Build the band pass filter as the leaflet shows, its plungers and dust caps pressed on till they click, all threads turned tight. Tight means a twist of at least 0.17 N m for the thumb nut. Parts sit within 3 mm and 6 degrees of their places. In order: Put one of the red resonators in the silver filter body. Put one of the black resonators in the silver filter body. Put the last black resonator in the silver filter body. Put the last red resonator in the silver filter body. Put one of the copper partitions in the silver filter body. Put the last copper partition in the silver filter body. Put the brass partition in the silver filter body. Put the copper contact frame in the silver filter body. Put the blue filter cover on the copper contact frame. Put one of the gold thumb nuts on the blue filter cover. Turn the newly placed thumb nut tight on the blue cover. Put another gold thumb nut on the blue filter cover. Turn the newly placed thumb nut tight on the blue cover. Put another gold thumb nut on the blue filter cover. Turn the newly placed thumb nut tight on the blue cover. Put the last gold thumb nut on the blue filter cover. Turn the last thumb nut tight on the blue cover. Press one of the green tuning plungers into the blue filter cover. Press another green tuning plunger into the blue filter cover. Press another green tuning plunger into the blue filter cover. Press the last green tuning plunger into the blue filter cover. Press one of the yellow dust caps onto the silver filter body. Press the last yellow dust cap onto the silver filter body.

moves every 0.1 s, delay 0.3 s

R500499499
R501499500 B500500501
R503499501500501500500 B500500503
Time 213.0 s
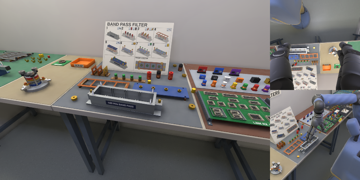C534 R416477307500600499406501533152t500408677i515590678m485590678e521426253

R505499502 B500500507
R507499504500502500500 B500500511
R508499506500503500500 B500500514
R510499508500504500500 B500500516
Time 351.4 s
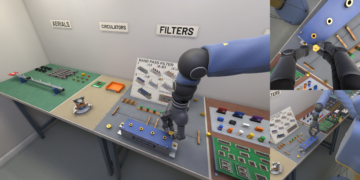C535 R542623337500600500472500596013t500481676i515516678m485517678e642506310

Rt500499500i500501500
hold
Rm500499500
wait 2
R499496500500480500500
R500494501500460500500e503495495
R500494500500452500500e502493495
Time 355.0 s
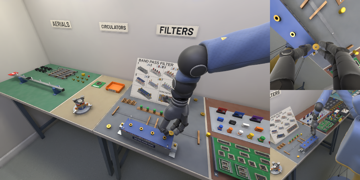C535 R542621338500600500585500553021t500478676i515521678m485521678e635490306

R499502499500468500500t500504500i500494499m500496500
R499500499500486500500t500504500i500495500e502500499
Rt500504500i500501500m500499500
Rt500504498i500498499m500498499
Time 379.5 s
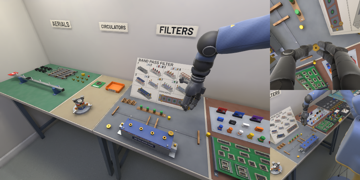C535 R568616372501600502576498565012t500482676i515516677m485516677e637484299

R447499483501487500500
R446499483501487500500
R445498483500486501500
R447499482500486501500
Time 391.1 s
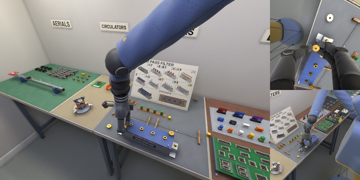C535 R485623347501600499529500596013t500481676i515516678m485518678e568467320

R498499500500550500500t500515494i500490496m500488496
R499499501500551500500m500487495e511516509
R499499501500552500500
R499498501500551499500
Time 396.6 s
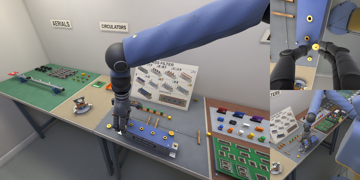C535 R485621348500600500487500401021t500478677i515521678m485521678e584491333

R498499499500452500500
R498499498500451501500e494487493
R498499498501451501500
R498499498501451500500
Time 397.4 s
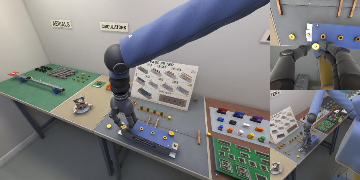C535 R485621347500600499597500475021t500478677i515521678m485521678e578480328

R499499498500450500500e492487492
R499499499500450500500
R500500498500449500500
R500501498500449500500e491488492
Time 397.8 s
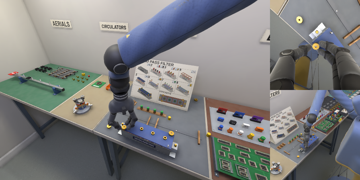C535 R485620347501600499588500548021t500478677i515521678m485521678e573473324

R501503499500449500500
R500504499500450500500t500502500i500499500m500498500e489490493
R500503499500464500500t500505500i500496500m500494500e492493496
R499501499500484500500t500505500
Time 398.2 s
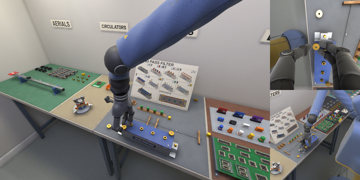C535 R485621346501600500531500595021t500478677i515521678m485521678e569467320

Rt500505500i500496500m500494500
Rt500500499i500495500m500500499
Rt500502499i500499500m500497499
Rt500508497i500496498m500492497
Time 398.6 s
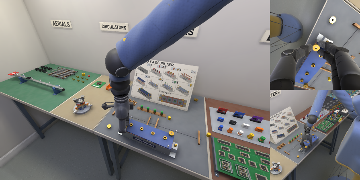C535 R485623346501600500499500600014t500482677i515518678m485518679e566465319

Rt500513496i500493497m500489497
hold
Rt500511496
Rm500490496
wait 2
R499499500500521500500
R498499500500542500500
R497499500500550500500i500492497e512515510
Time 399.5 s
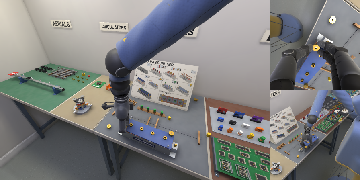C535 R485623346501600500499500600011t500483677i515517678m485517678e566465319

R497499500500550500500t500513495i500491497m500488496
R498499500500551500500t500514494i500490496m500487495e510515510
R498499501500550500500t500515494
R498499501500551500500
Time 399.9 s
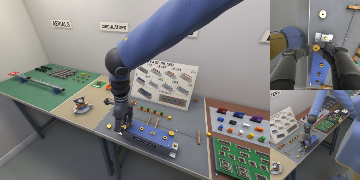C535 R485622346501600499554500584011t500483677i515516678m485517678e571471323

R498499501500551500500e510516509
R499499501500550499500
R499499501500551499500
R499499501500551500500e510516509
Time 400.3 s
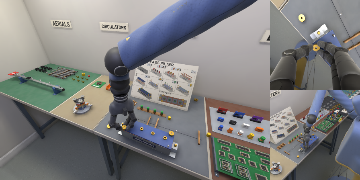C535 R484623347500600499597500524011t500483676i515516678m485517678e576478327

R500499501500551500500
R500499501500550500500
R500499501500550500500e508515506
R500499501500549499500
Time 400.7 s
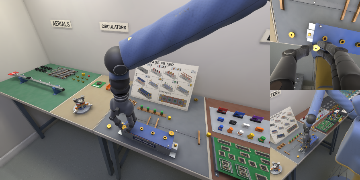C535 R484623348500600499587500451011t500483676i515516678m485517678e580484330

R500499500500549499500
R500499500500548499500
R501499500500549500500e508513505
R501499499500549500500
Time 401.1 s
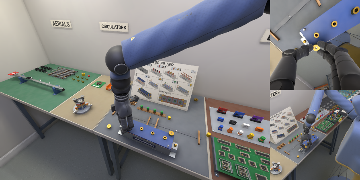C535 R485623348500600499532499405011t500484676i515516678m485517678e583490333

R500499499500549499500
R500499499500548499500e505515506
R500499499500548500500e505512504
R500499498500549500500
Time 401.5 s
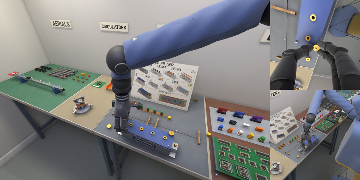C535 R486623348500600499452499412010t500484676i515517678m485517678e586496335

R499499498500548500500
R499499498500549499500e503513505
R499499498500549499500
R499499498500548499500e503510504
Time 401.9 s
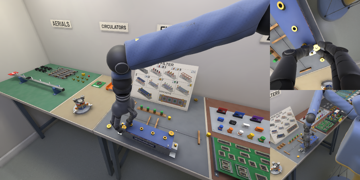C535 R486623348500600500410500457011t500484676i515517678m485517678e589502337

R498499499500548500500
R498499499500549500500e503510503
R498499499500549500500
R498499499500549500500
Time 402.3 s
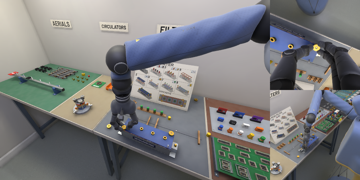C535 R486623347500600500404500527011t500484676i515517678m485517678e590507339

R498499499500540500500t500508497i500494498m500492498
R499499500500521499500t500501500i500499500m500499500
R499499500500506499500t500499500i500501500m500501500
Rt500498500i500503500m500503500
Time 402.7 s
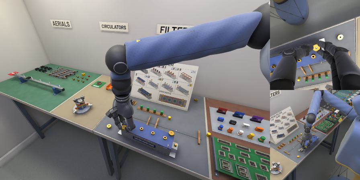C535 R486623346500600500444500583011t500484676i515517678m485517678e591511340

Rt500497500i500504500m500504500
hold
Rt500498500i500502500
R499499499m500502500
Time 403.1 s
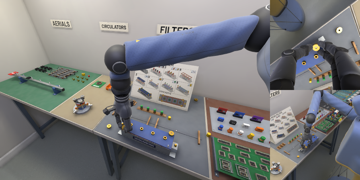C535 R486622346501600500454501589016t500481677i515519678m485519679e590511341

Ri500499500
hold
Ri500499500m500499500
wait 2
R499497500500480500500e501492497
R499494500500460500500
R499494500500452500500
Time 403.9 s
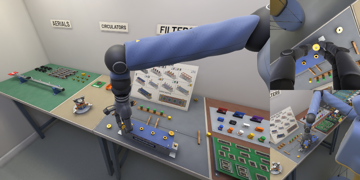C535 R486622346501600500454501589020t500478677i515521678m485521679e590511340

R498496500500452500500
R499497501500452500500t500499499e500489496
R499498501500453500500
R499499501500452500500t500499500e499488495
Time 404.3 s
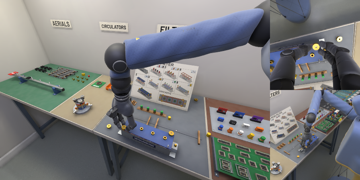C535 R486621347500600500414501551020t500478677i515521678m485521679e589506339

R499499501500452500500
R498498500500452500500
R498499500500452500500e498489496
R498500500500452500500
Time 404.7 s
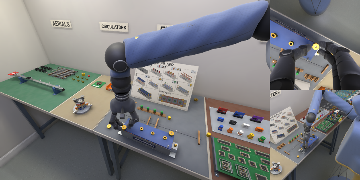C535 R486620347500600500402500482021t500477677i515521678m485521679e588500336

R498499500500452500500
R498499500500452500500e496488495
R498499500501452500500
R497499500500450501500
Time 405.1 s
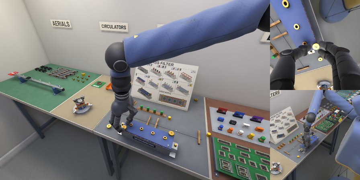C535 R486620347500600499437500422021t500477677i515521678m485521679e586496335

R498499500500450500500e495488495
R498499500500450500500
R497499498500450500500e493486494
R497499498500450500500
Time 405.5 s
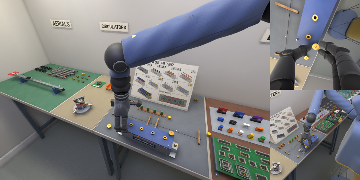C535 R485620348500600499505499400021t500477677i515521678m485521679e584490332

R498499498500451501500
R498499499500451501500e494487493
R499499499501450500500
R498498498501450500500
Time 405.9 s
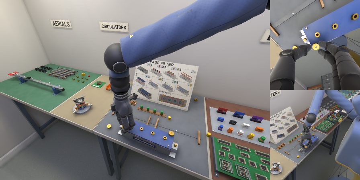C535 R485620347500600499571499430021t500477677i515521678m485521679e581484330

R499499498500451500500
R499499498500450500500e492487492
R499499498500450500500
R499499498500450500500
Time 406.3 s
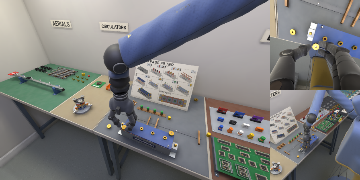C535 R485620347500600500600500496021t500477677i515521678m485521679e577478327

R499500499500450500500e491487492
R500502499500450500500
R500502499500450500500
R501503498500450500500e490489493
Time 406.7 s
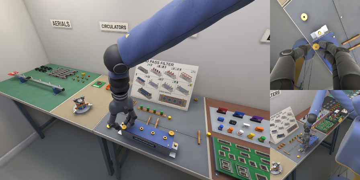C535 R485620347501600499576500565021t500477677i515521678m485521679e572471323

R500503499500457500500t500506500i500495500m500494500
R500502499500477500500
R499500499t500506500i500495500m500494500
Rt500503499i500499500m500497499
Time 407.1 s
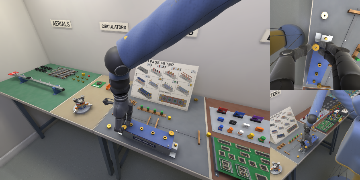C535 R485622346501600500513500599021t500477677i515520678m485521679e567466319

R499499499500500500500t500508496i500494497m500492496
Rt500514494i500490496m500488495
Rt500516493i500488495m500486495
Rt500514494i500490496m500489496
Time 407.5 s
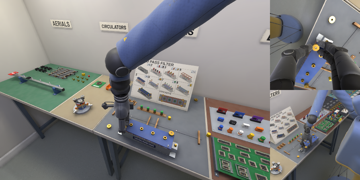C535 R485622346501600500501500600015t500481677i515518679m485518679e567466319

Rt500510496i500493497m500491497
hold
hold
R498499500500521500500
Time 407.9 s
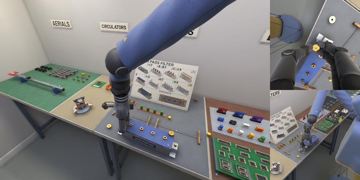C535 R485622346501600500501500600012t500482676i515517678m485517678e567466319

R498499500500542500500e510512509
R498499500500550500500t500511495i500492497
R498498500500550500500t500513495i500491497m500489496
R498498500500550500500t500515494i500489496m500488495
R498499500500550500500e509514509
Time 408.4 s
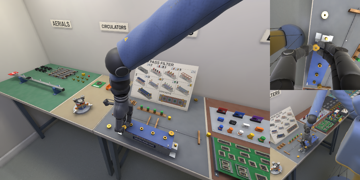C535 R485623346500600499548500588012t500482676i515516677m485517678e570470322

R498499501500551499500
R498498501500551499500
R499498500500551500500
R499498500500551500500e511515507
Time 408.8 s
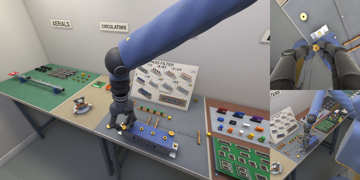C535 R485623347501600499597500523011t500483676i515516678m485516678e574476326

R499499500500550500500
R499498500500550499500
R500498500500550499500e508514508
R500499500500550500500
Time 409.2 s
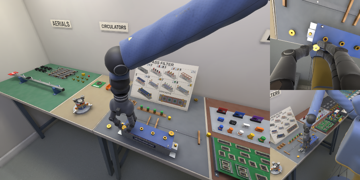C535 R484622347500600499591500458011t500483676i515516678m485516678e579483329

R500499500500550500500e508514506
R500498499500550499500
R500498499500545499500t500510496i500493497m500492497
R499499499500526500500t500503499i500498499m500498499
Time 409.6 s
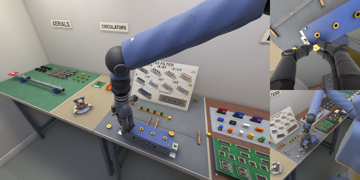C535 R485623348500600499539500408011t500483676i515516678m485516678e583489332

R499498499500509500500t500499500i500501500m500501500
Rt500498500i500502500m500502500
Rt500497500i500503500m500503500
Ri500503500
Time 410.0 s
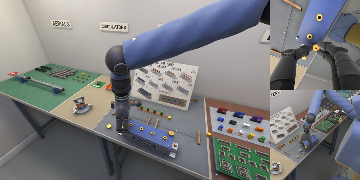C535 R485622348500600500498500400013t500482677i515517678m485518678e584493334

hold
hold
Rt500499500
hold
Ri500501500
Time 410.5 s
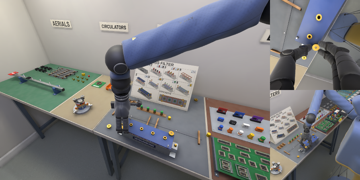C535 R485622348500600500498500400020t500478677i515520678m485520678e584493334

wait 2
R498497499500480500500e497493497
R497494499500460500500
R497494499500451500500
R498496498500451500500e494485493
R498497498500451500500e493484492
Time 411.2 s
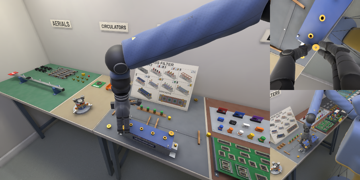C535 R485621348500600500526500404020t500478677i515521678m485520678e583489332

R497498498500451500500
R498500498500451500500
R499499499500451500500e493487493
R499499498500451500500
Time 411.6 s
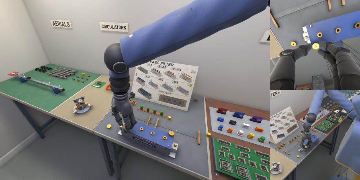C535 R484620347500600499584499445020t500478677i515521678m485520678e580483329

R499500498500451500500
R499502498500451501500e492488493
R499503499500451501500
R499504499500452500500
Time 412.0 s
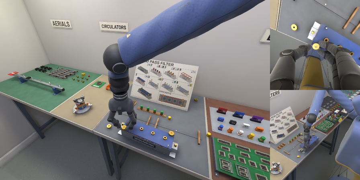C535 R484621347501600499599499516020t500478677i515521678m485520678e576477326

R500503499500467500500
hold
R499499499500498500500
hold
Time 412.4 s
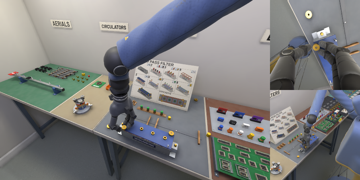C535 R485622346501600499570500572020t500478677i515521678m485521678e572473324

hold
R500499499502500499500
R501500498504500497500t500503500i500498500m500497500
Rt500505500i500496500m500495500
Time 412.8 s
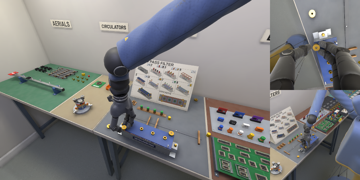C535 R485622346501600499568500573020t500478677i515521678m485521678e572473324

R499500499502500499500t500505500i500496500m500495500
Rt500502500i500501500m500494500
Rt500500499i500501500m500494500
Rt500509497i500493498m500495498
